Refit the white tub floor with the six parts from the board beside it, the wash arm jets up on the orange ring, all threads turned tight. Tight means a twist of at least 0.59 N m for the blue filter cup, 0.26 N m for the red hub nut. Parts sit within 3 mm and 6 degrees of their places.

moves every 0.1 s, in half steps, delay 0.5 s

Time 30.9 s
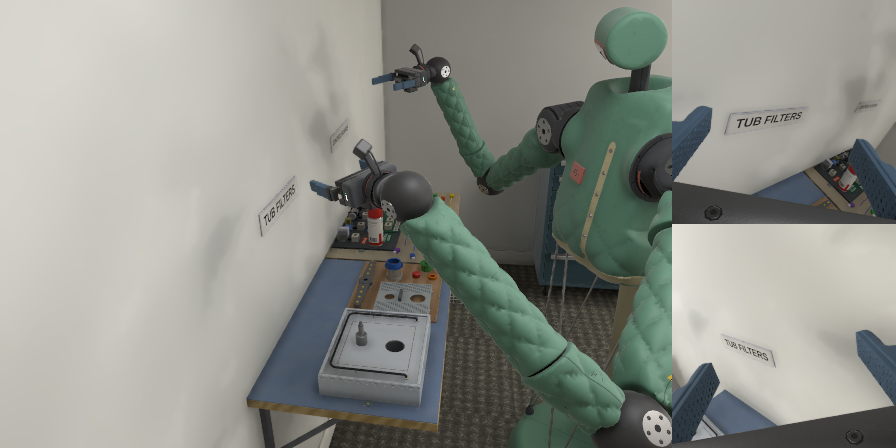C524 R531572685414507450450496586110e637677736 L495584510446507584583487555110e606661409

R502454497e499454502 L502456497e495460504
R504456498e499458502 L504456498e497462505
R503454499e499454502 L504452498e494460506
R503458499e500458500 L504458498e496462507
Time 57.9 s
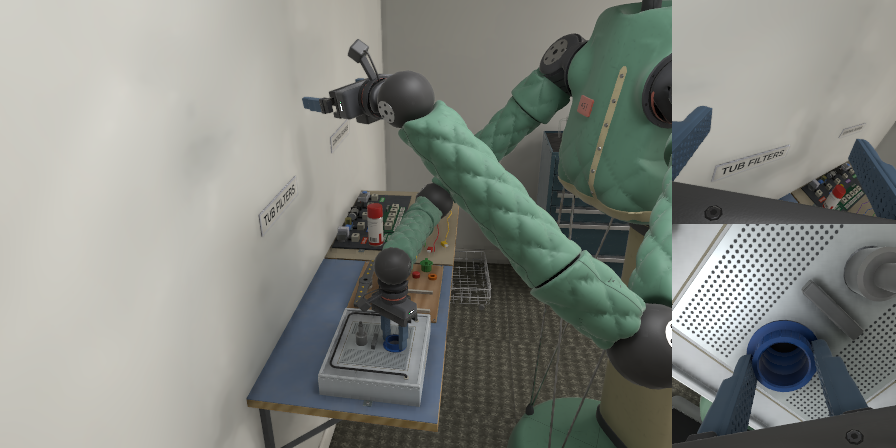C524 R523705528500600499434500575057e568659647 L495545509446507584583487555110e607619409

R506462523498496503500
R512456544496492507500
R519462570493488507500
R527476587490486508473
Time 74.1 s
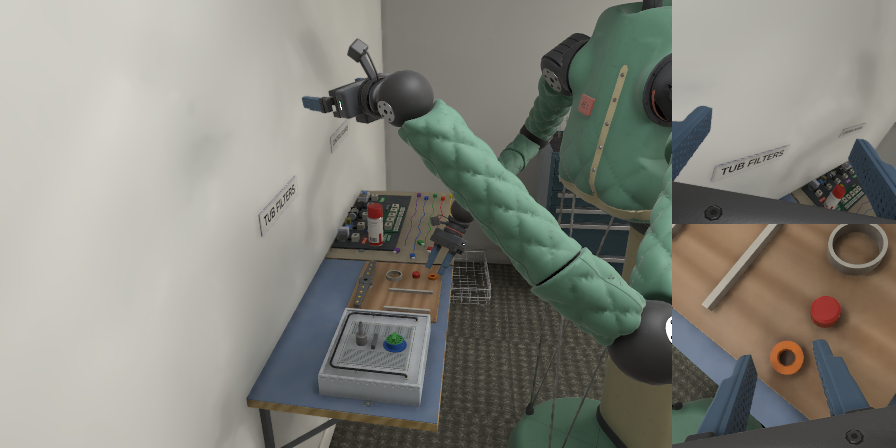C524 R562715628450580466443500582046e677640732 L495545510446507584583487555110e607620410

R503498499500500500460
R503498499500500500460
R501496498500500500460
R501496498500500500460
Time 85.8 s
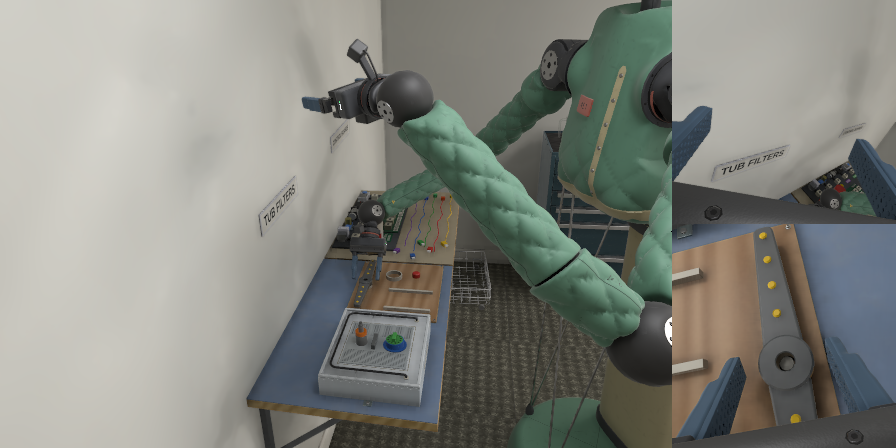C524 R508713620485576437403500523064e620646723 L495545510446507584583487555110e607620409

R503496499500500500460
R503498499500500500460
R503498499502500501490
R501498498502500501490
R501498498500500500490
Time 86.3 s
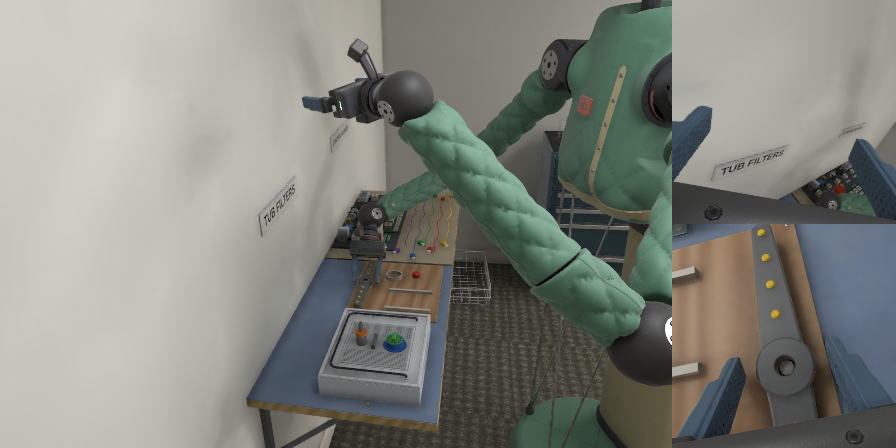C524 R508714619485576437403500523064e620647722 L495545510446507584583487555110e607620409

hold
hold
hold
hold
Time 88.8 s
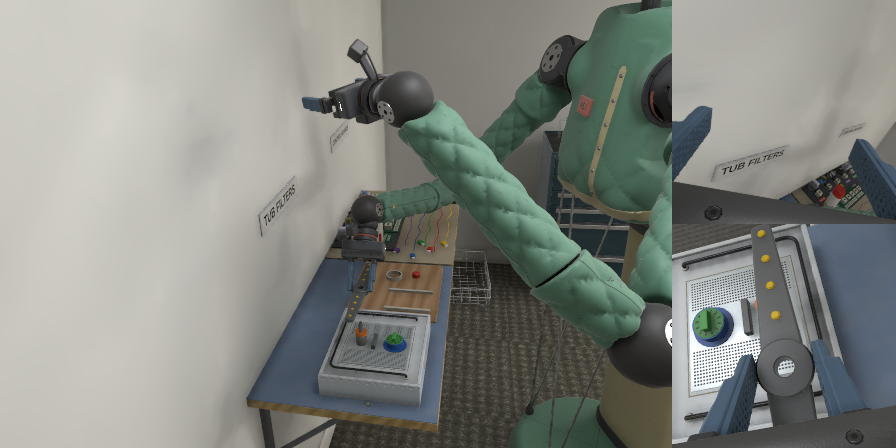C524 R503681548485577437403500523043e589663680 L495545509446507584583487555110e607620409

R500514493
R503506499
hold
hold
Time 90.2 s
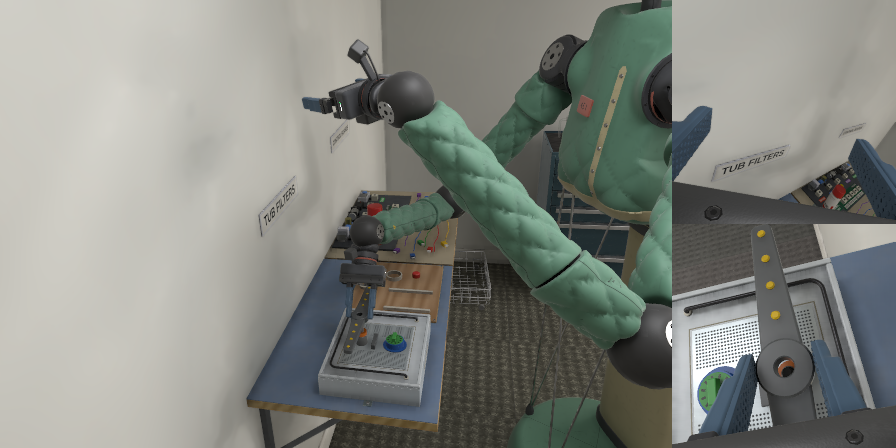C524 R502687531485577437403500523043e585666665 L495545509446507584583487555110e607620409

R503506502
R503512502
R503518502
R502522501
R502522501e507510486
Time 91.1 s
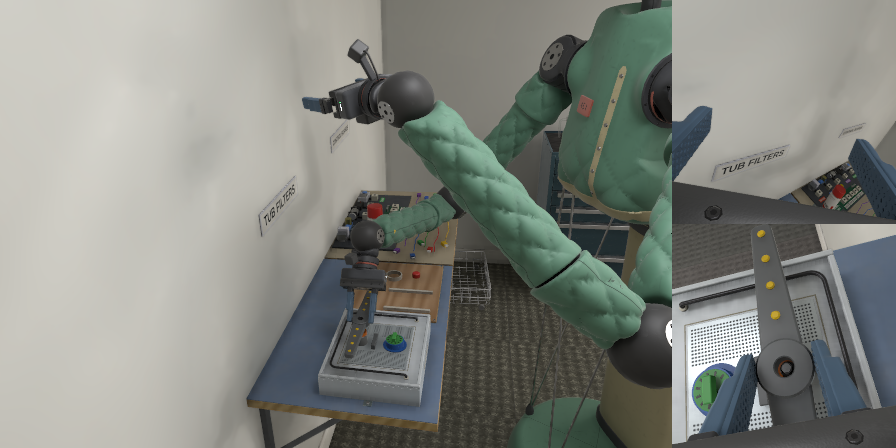C524 R502692531486576437403501523043e587668665 L495545509446507584583487555110e607620409

hold
hold
R502500501500500500513
hold
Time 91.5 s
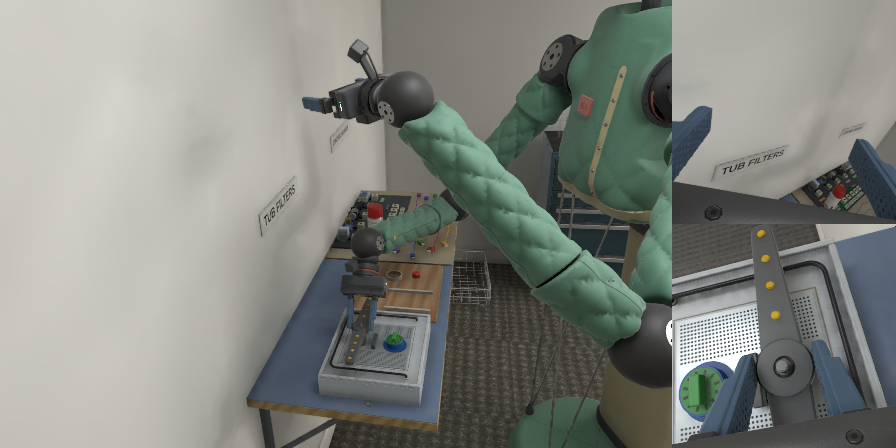C524 R502695531486576437403500523043e588669664 L495545509446507584583487555110e607619409

hold
hold
hold
hold
R503490509
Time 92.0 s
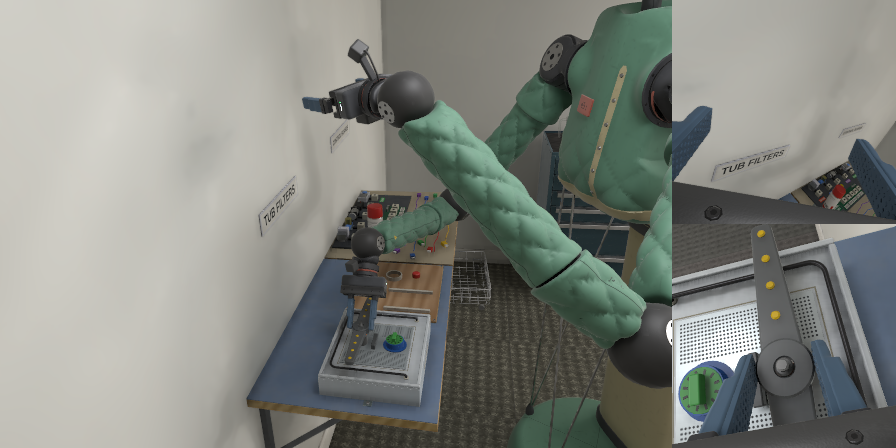C524 R502696531485576437403500523056e588669664 L495545509446507584583487555110e607620409

R507480519500498500500
R512468537504492498500
R520460554508486498500
R529460572513478499500
R538472580516472498489
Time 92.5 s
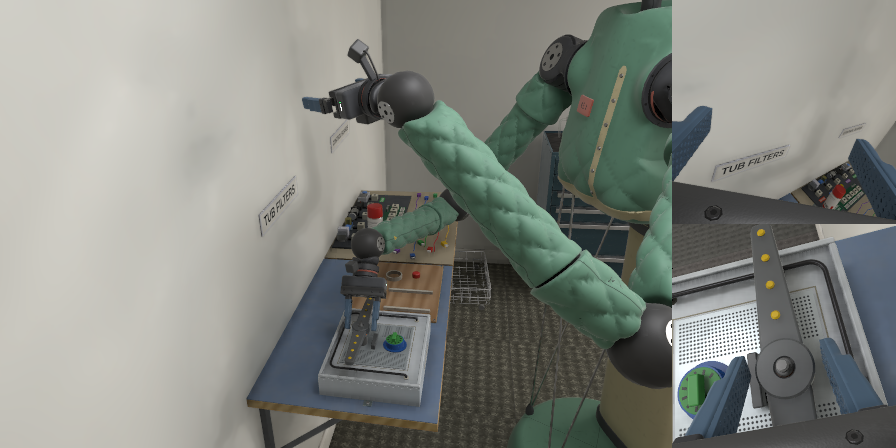C524 R502696531485576437403500523056e588669664 L495545509446507584583487555110e607619409

R541482587516468498500
R544492589517468499500e494462561
R545498592517468499500e499464559
R548504591518466502500
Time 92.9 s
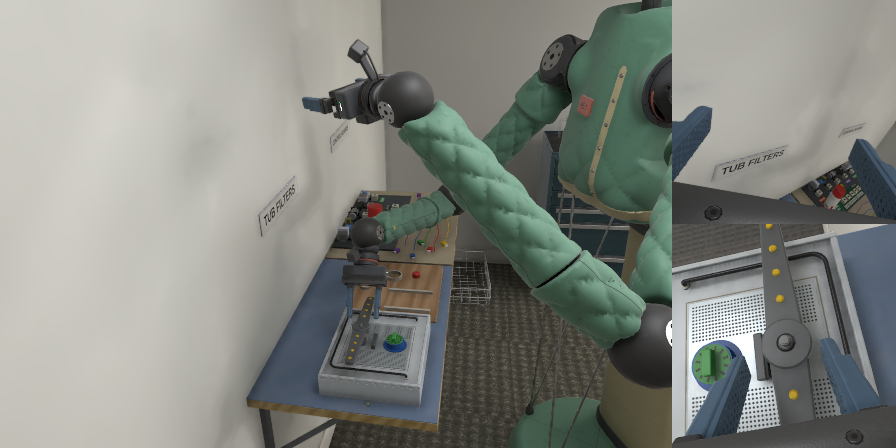C524 R504690538489578439402500517056e587665672 L495545509446507584583487555110e607619409

R547508588517466504500
R548510591517468504500
R545512592517468504500
R544514586517468504500
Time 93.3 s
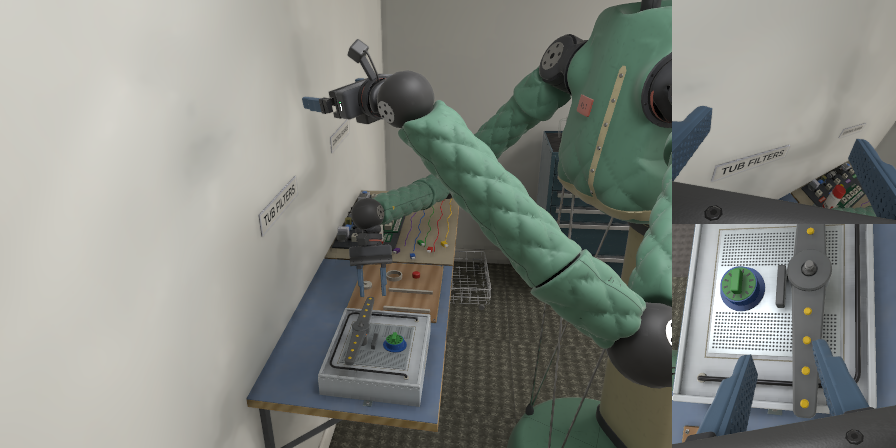C524 R514686559504586449400500492045e586654691 L495545509446507584583487555110e607620409

R544516589517468507500
R545518585516470508500
R546518587516468508500
R542518585515468510500
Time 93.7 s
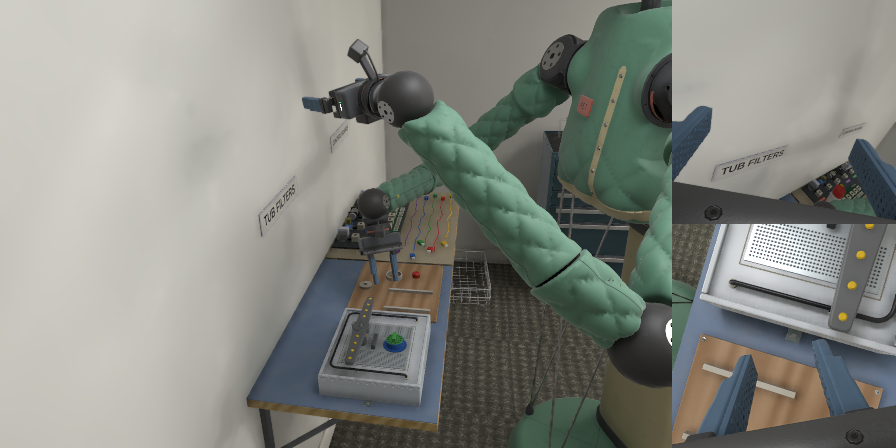C524 R524688578512592462405499469045e588645706 L495545509446507584583487555110e607620409

R541520587514468512500e530464549
R541522584512470510500
R542524582512470510500
R539526578511470512500
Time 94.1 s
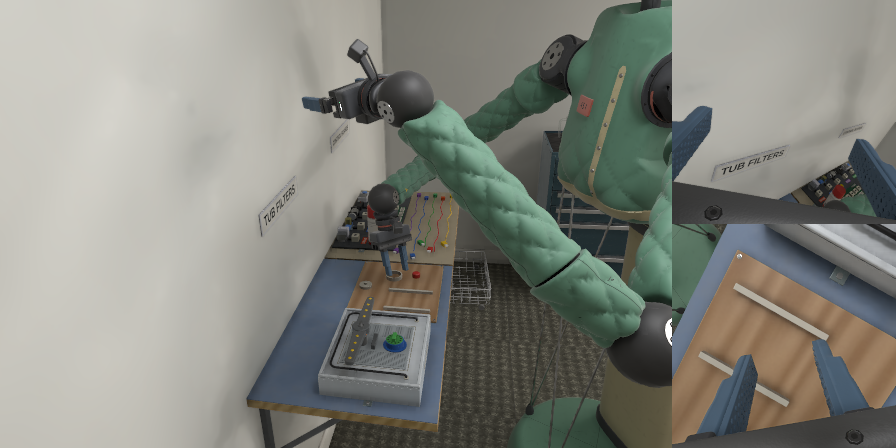C524 R534693597514596477415500447045e593635719 L495545509446507584583487555110e607620409

R535530571511472512500
R530532560510474511500
R520526539506480509500
R512520525504488505500
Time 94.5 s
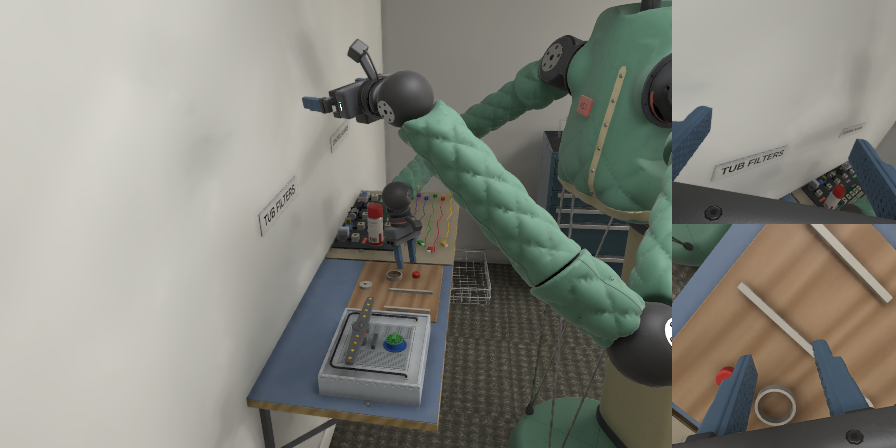C524 R541697613510599488428499431045e600627728 L495545510446507584583487555110e607620409

R505508511502496504500
R503500502
R504496498500500500500
hold
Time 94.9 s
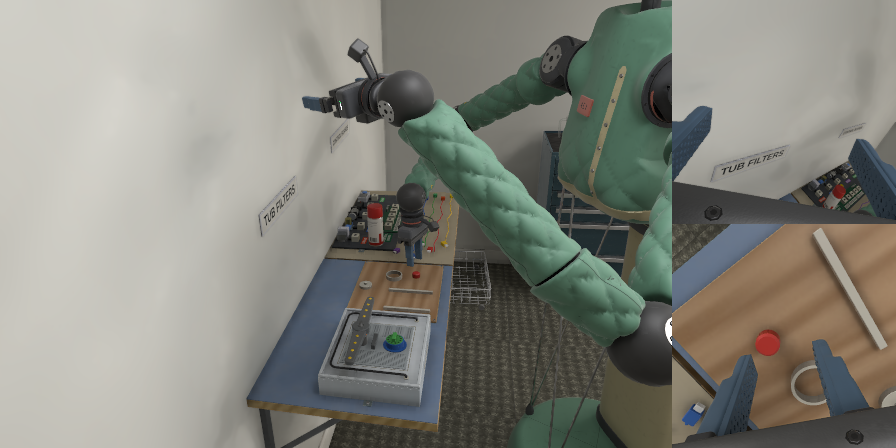C524 R549705630502600498446500416045e608617738 L495545510446507584583487555110e607620409

R501498498
R501506498
R501514498
R500526500502500501500
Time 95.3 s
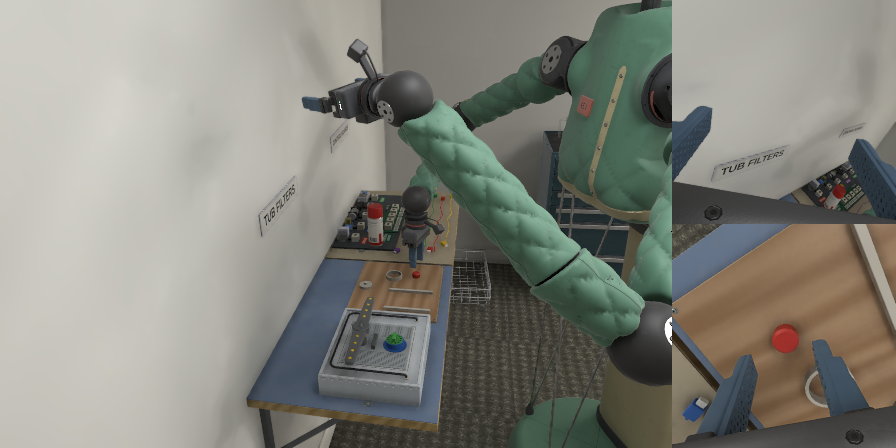C524 R550707633500600499449500414045e609616739 L495545510446507584583487555110e607620409

R498534499
R499534497
R501528498
R503518499
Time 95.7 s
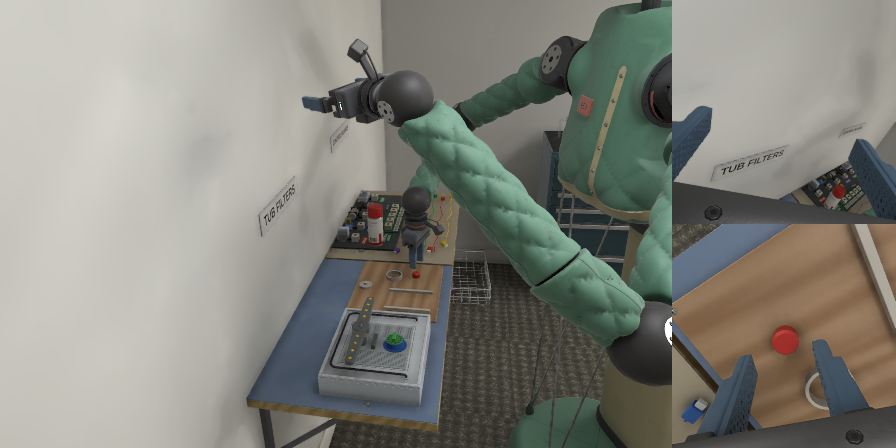C524 R550708633500600499449500414045e609617739 L495545510446507584583487555110e607620409

R503508499500498500500
R501500498
R501498498
hold
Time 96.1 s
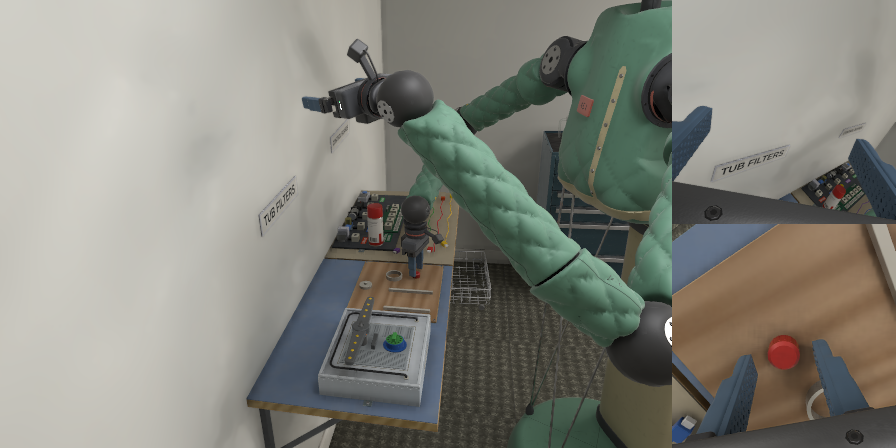C524 R549715632500600500449500414045e609620737 L495545510446507584583487555110e607620409

R503498499500500500460
R501496498500500500460
R501496498500500500460
R501496498502500501463
R503498499
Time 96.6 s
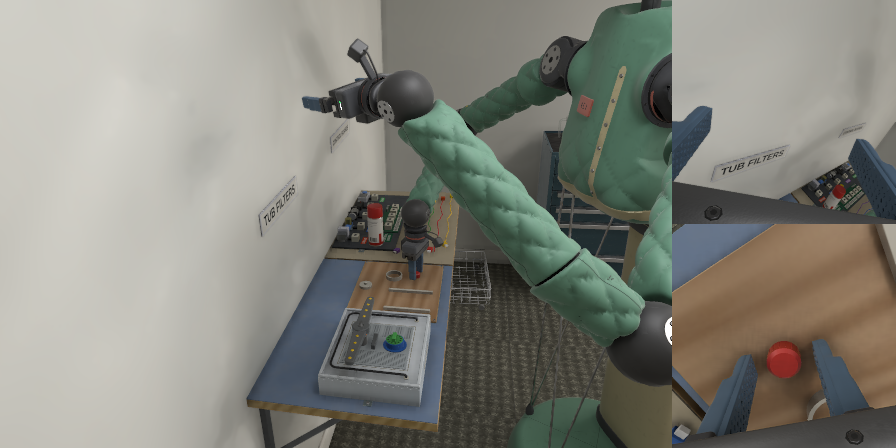C524 R549718633500600500450500413045e609622736 L495545510446507584583487555110e607620409

hold
hold
hold
hold
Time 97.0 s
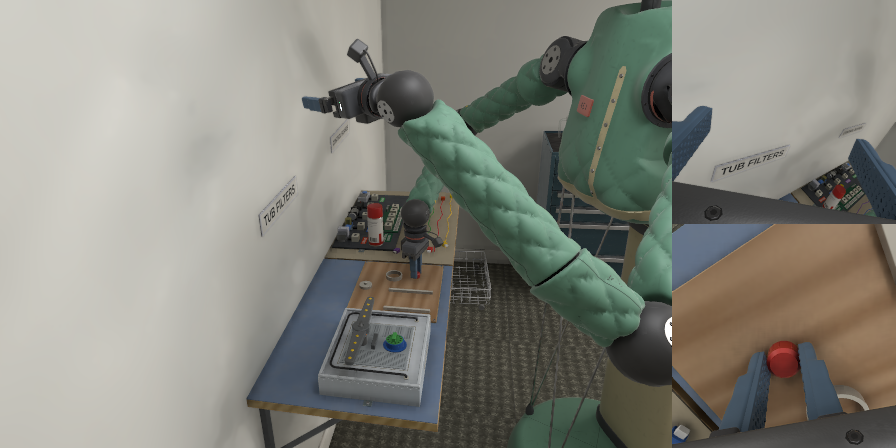C524 R549718633500600500450500413024e609622736 L495545510446507584583487555110e607620409

hold
R499486494500498500500
R495472485500494500500
R488452468500484500500
R478438450500474500500
R468434429500468500500
R464440417500466500500
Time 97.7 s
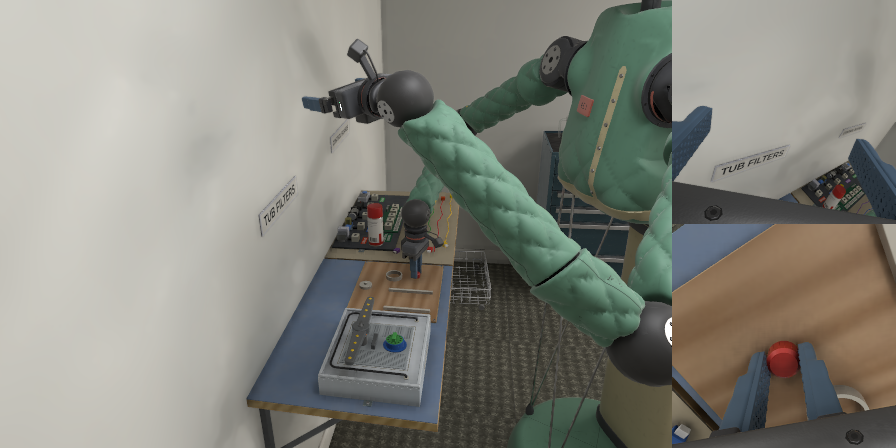C524 R549717632500600500450500413024e608622736 L495545510446507584583487555110e607620409

R461446410500464500500
R458454410500464500500
R457460405500462500500
R458464403500462500500
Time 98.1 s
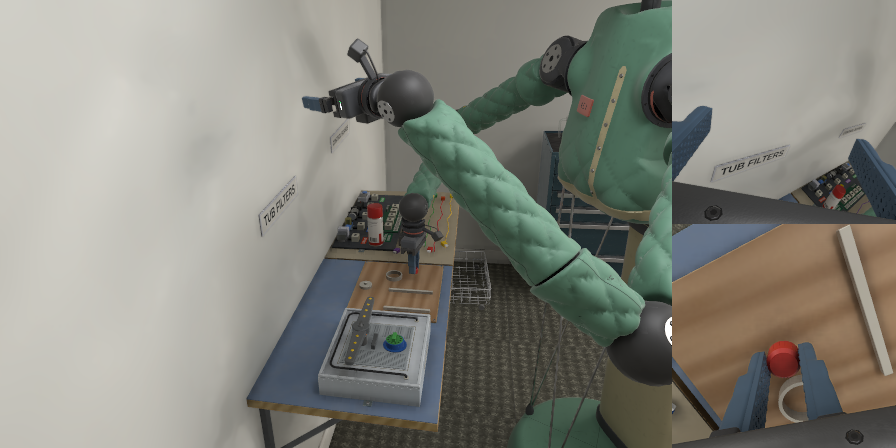C524 R545707624500600500463500407024e601623732 L495545510446507584583487555110e607620409

R458468403500464500500
R458474403500464500500
R455478404499464502500e433520406
R455478401499464502500e433516401
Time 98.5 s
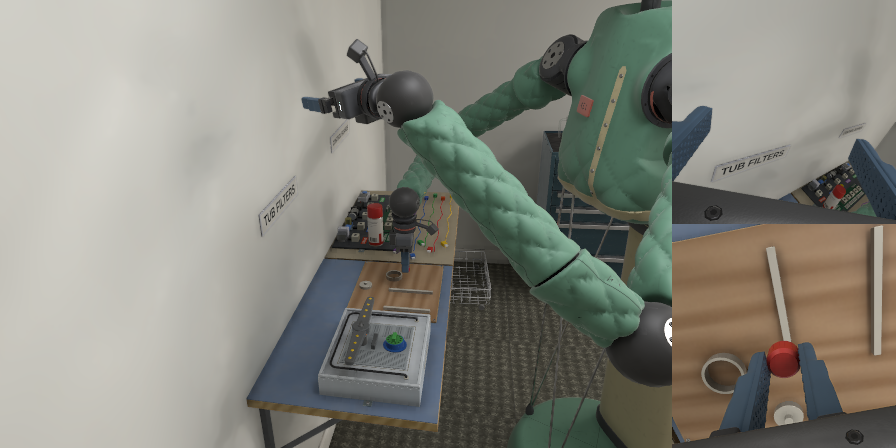C524 R537697607500600500486500401024e590629721 L495545510446507584583487555110e607620409

R458480403500464500500e435508402
R457482405500464500500e438502402
R455484401499464502500e440496398
R455486401499464502500e444492396
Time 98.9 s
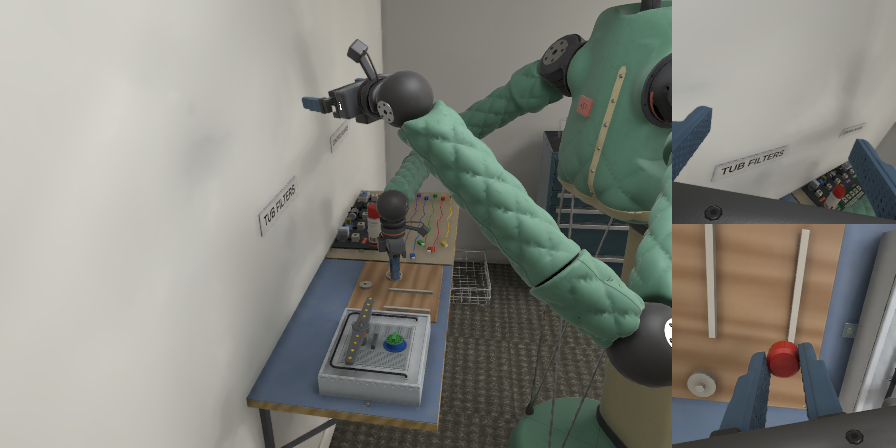C524 R526691583501600501518500402024e570635698 L495545509446507584583487555110e607620409

R457488402499462502500e447490396
R456490407497464501500e452488399
R463498418498468499500e462490408
R469506434499474502500e473492420
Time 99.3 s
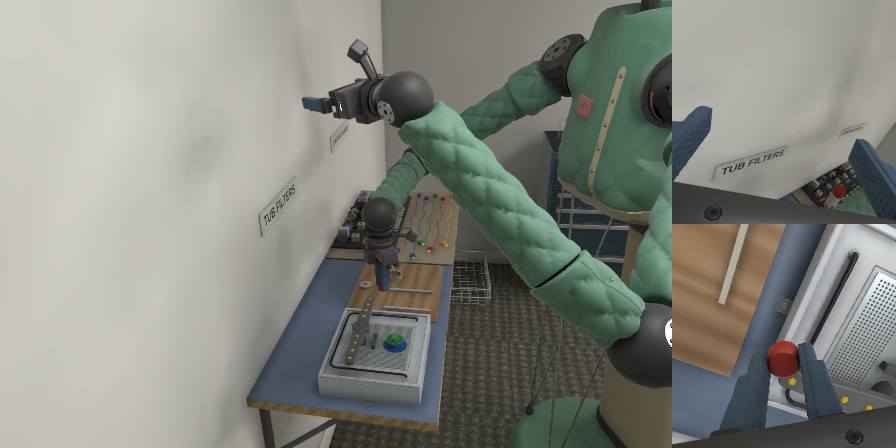C524 R518688565501600501541500409024e560635683 L495545509446507584583487555110e607620409

R483510460499482502500
R494508484499490502500
R498504496
hold
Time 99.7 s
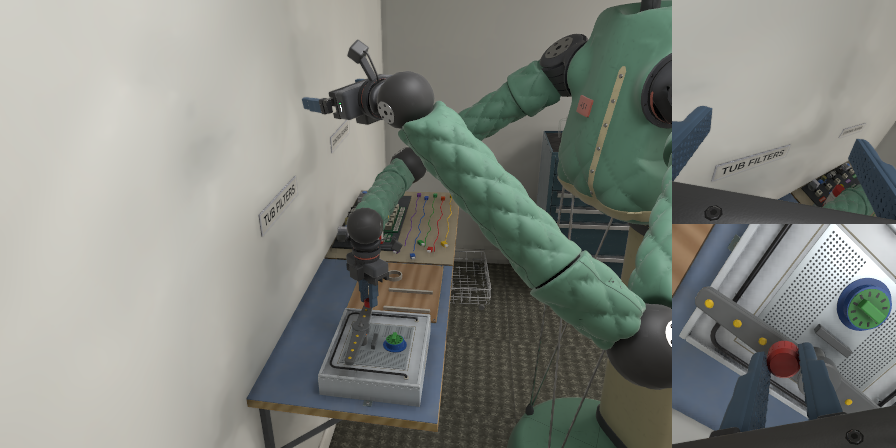C524 R507686543501600500565500424024e549633662 L495545509446507584583486555110e607620409

R502498501500500500500
hold
hold
R501496503
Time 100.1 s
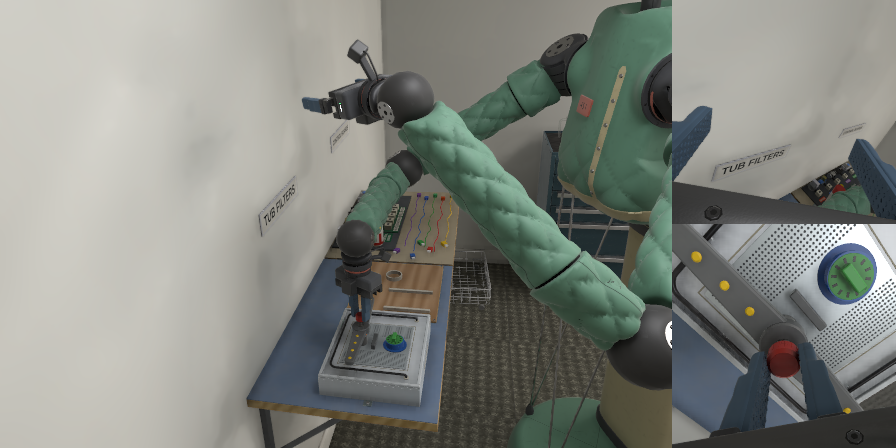C524 R503688533500600500575500434024e545632652 L495545509446507584583487555110e607619409

hold
R501498506
R501500506
R502504504
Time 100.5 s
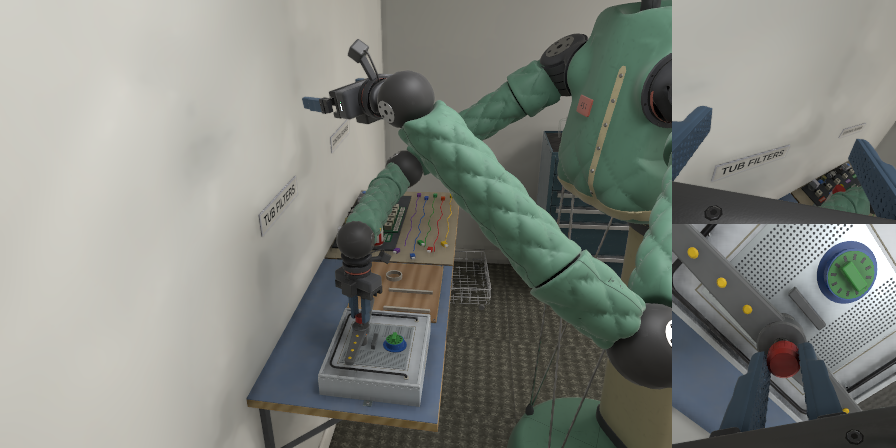C524 R503688532500600500575500434024e545632651 L495545509446507584583487555110e607619409

R502506504
R502510504
R502508501
R502508501
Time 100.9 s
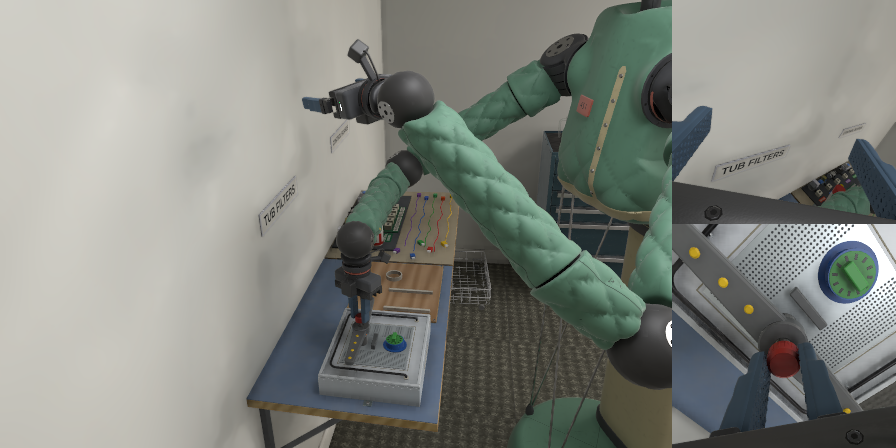C524 R502689533500600500575500434024e546632652 L495545509446507584583487555110e607619409

hold
hold
R502500504500528500500
R502500504500558500500e517530485
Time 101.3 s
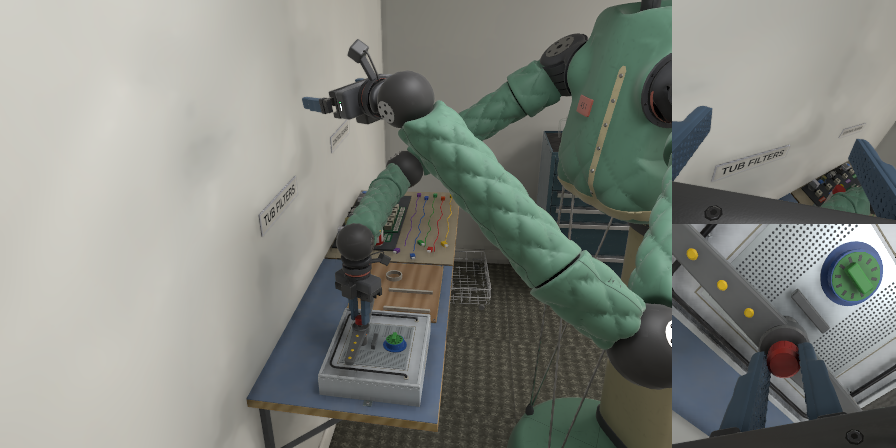C524 R502691533500600500575500434024e546632652 L496545509446507584583487555110e607619409

R502500504500582500500
R501500503500596500500
R501500503500602500500e530546476
R501500503500604500500
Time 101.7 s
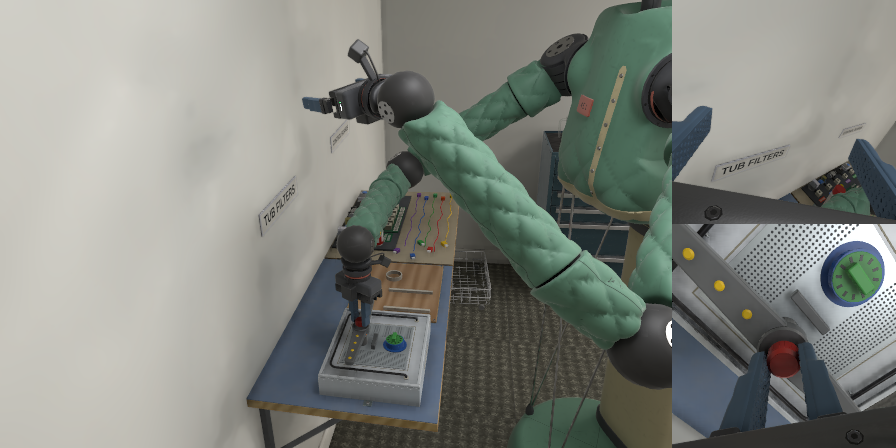C524 R502691533500600501570500429024e546633651 L495545509446507584583487555110e607619409

R502500501500606500500e536548471
R501500503500606500500
R501500503500606500500e539548463
R501500503502604501500
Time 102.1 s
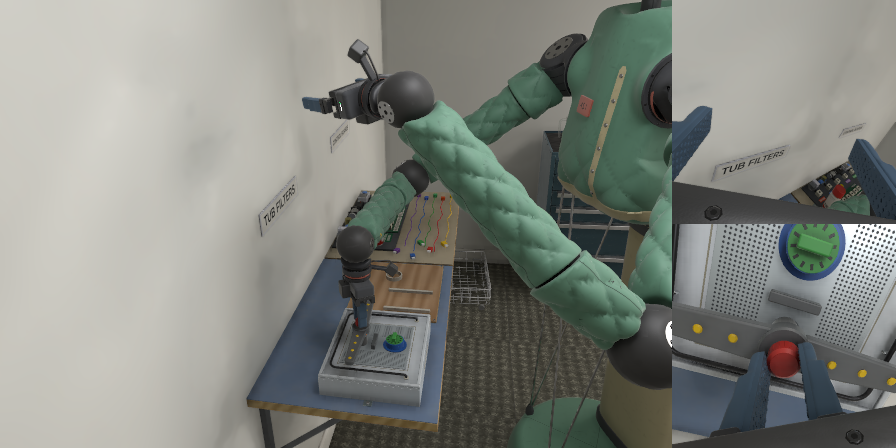C524 R502691533500600500510500401024e552642649 L496545509446507584583487555110e607619409

R501498503502606501500e540546457
R501498503500604500500
R501498503500604500500e542544451
R501498503500606500500
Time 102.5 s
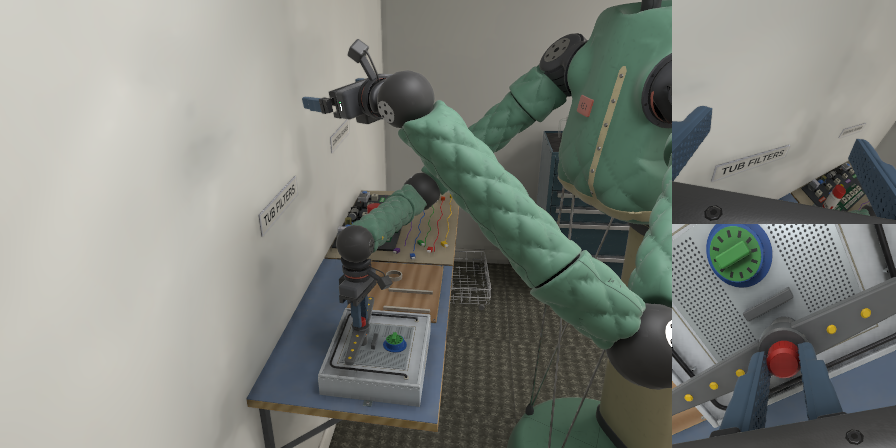C524 R502691533500600500437500422024e560652645 L496545509446507584583487555110e607619409

R499498502500608500500e547540443
R499498502500604500500
R499498502500600500500e546534437
R499498502500596500500e530520455
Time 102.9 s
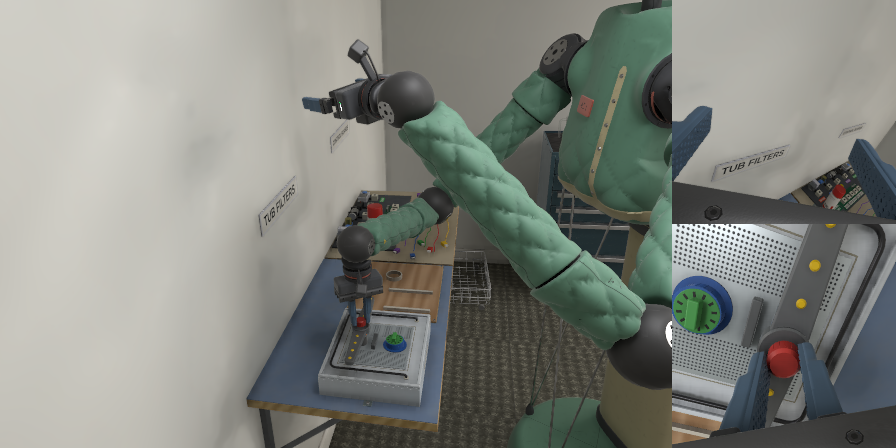C524 R502691533500600501401500489024e570662637 L495545509446507584583487555110e607619409

R499498502499596502500e504502483
R499498504499596502500e499498490
R499498504500594500500e499500487
R499498504500594500500e497498491
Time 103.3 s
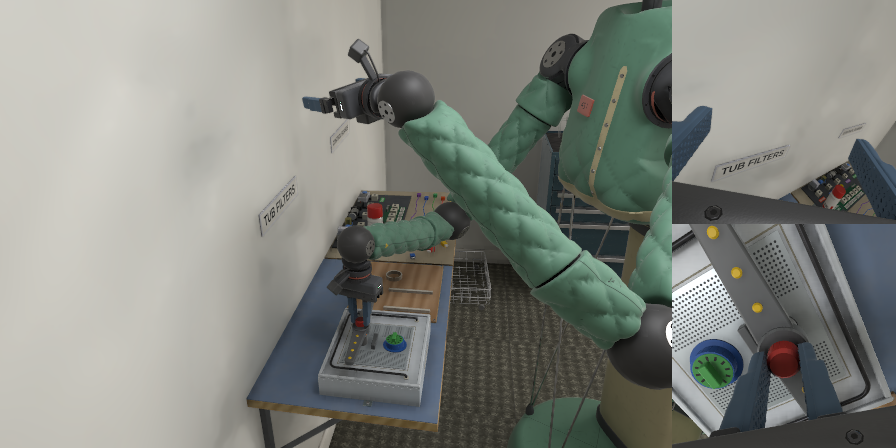C524 R503691533500600501422500562024e581670626 L496545509446507584583487555110e607619409

R499498504502594501500e491494496
R499498504502594501500e497498491
R499498504502594501500e497498491
R499498504502596501500e492494495
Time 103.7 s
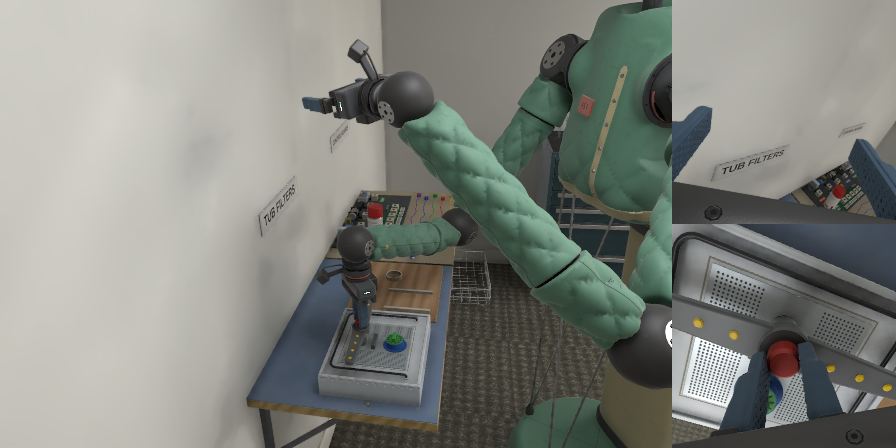C524 R503691533501600500482500598024e583672624 L495545509446507584583487555110e607619409

R499498504502596501500e492494495
R499498504502596501500e492494495
R499498504502592501500e495496489
R499498504503586499500e490494493
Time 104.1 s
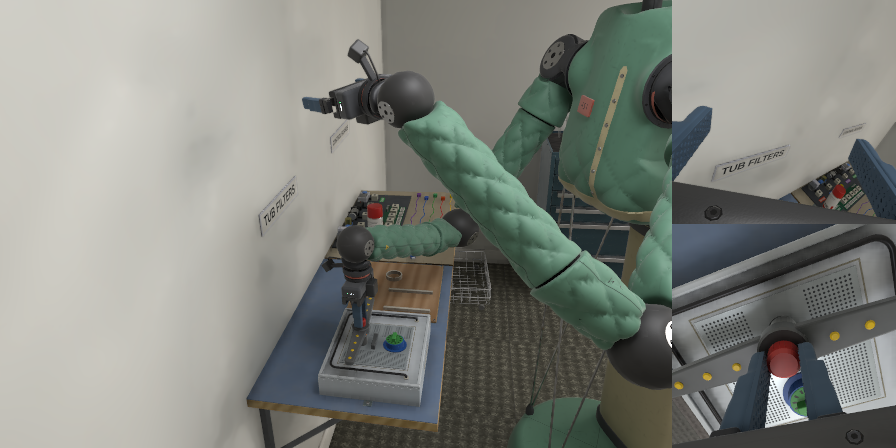C524 R503692533501600500542500591024e583672624 L495545509446507584583487555110e607619409

R501498506503574499500e478486507
R501498506500546500500e477486509
hold
R501498506501504498500
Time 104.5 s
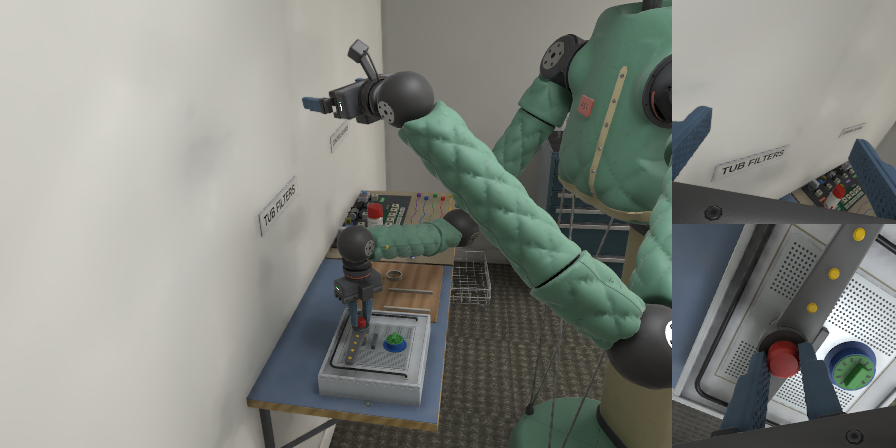C524 R503692533500600500594500534024e584672624 L495545509446507584583487555110e607619409

hold
R501498506500500500511
hold
R501498506501500498500
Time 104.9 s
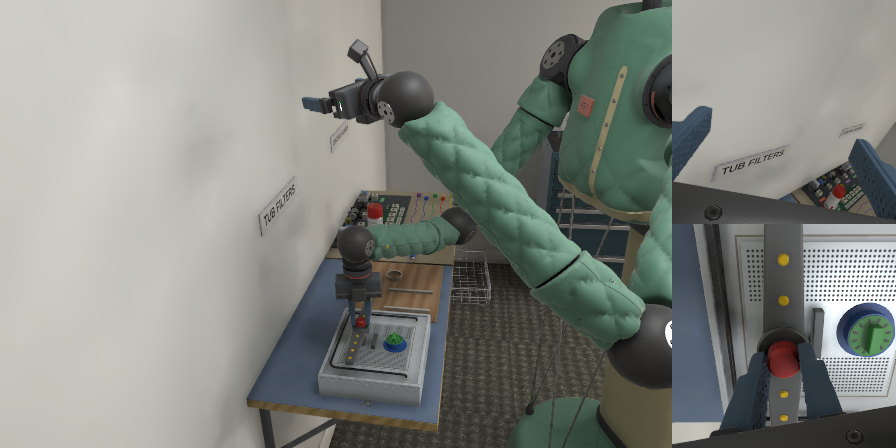C524 R502692533500600500600500498024e582671626 L495545509446507584583487555110e607619409

hold
R502496501500498500500
R501496498500478500500e459470526
R501496498500450500500e418438563
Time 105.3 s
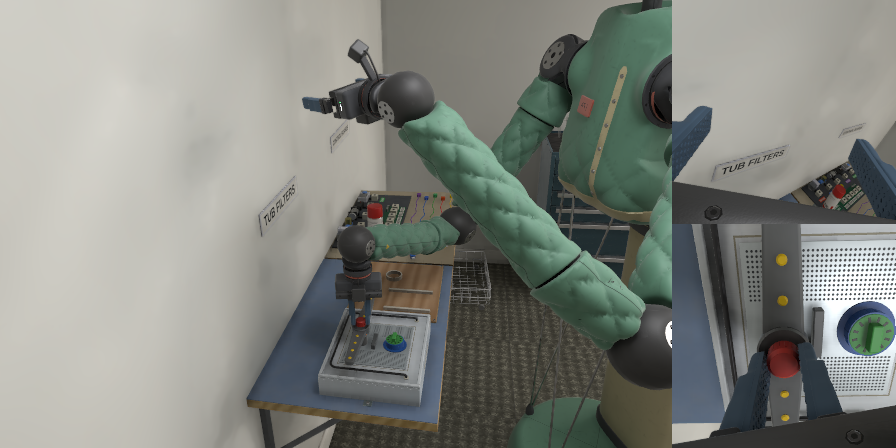C524 R502692533500600500600500498028e582671626 L496545509446507584583487555110e607619409

R499496504500424500500e398412579
R501498506498408499500
R501496506498400499500
R504496501498398499500
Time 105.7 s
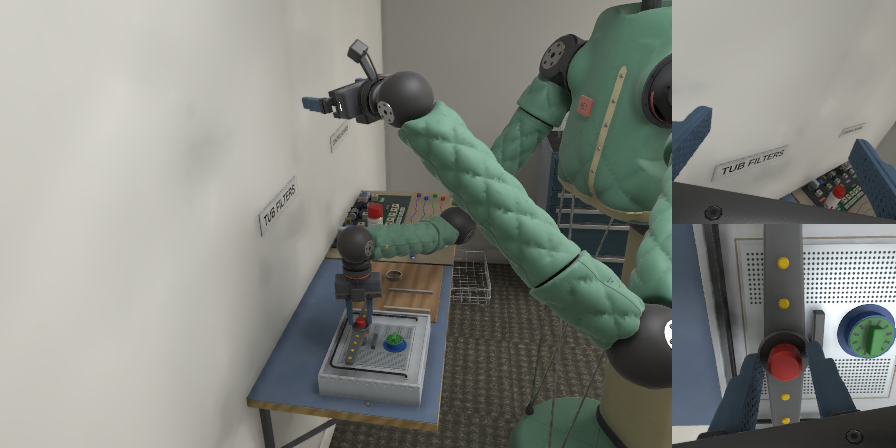C524 R503692533500600500600500505035e579669629 L496545509446507584583487555110e607619409

R502494501498396499500
R503496502498396499500
R502496504498396499500
R501496503498394499500
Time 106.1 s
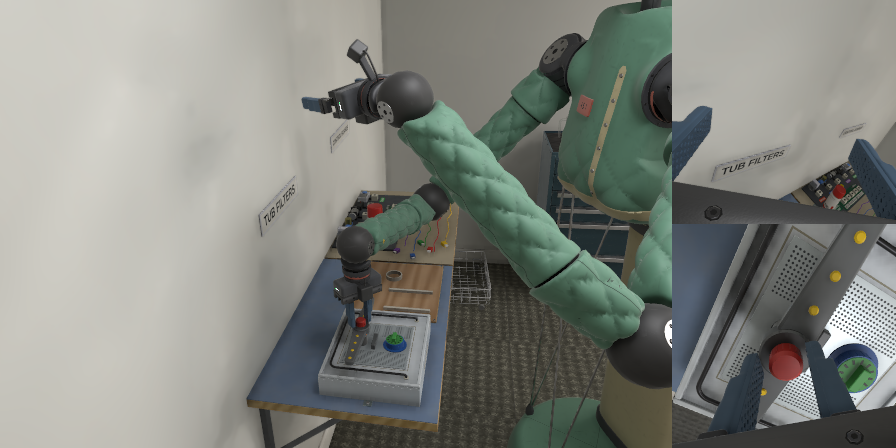C524 R502692533500600501583500556035e565656641 L495545509446507584583487555110e607619409

R501496503500394500500
R502496501500398500500
R502496501498394499500
R501498503498394499500
